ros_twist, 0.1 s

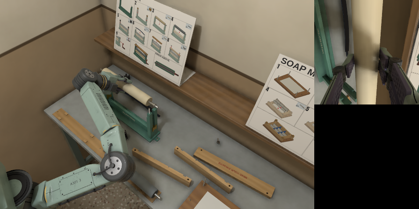R 765 271 1059, 71 20 -67, 65 18 74, 44. Base. Camera 440 -553 1911, 34 57 -75, 84 -54 -2

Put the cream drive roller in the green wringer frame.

twist: {linear: {x: -0.003, y: 0.000, z: -0.065}, angular: {x: 0.00, y: 0.00, z: 0.00}}
gripper: {position: 0.035}
cmd_vel: {linear: {x: 0.000, y: 0.000}, angular: {z: 0.00}}
